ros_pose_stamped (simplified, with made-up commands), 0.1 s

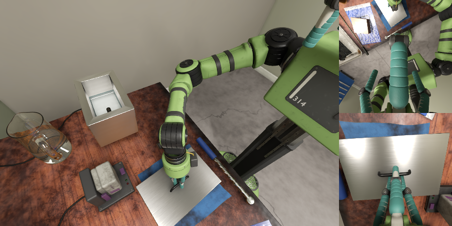R 523 -77 978, 0 31 -95, 83 53 18, 13. L 349 -26 1457, 0 0 -100, 0 -100 0, 102. Camera 657 10 1552, -37 -50 -79, -84 53 6
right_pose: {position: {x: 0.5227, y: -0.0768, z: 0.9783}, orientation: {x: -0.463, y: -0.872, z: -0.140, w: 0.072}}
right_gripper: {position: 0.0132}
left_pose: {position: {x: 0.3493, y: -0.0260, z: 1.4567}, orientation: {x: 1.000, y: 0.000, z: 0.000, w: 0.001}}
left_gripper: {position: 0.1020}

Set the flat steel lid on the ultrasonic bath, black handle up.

right_pose: {position: {x: 0.5287, y: -0.1056, z: 1.0328}, orientation: {x: -0.538, y: -0.828, z: -0.147, w: 0.063}}
right_gripper: {position: 0.0000}
left_pose: {position: {x: 0.3486, y: -0.0265, z: 1.4568}, orientation: {x: 1.000, y: 0.000, z: 0.000, w: 0.001}}
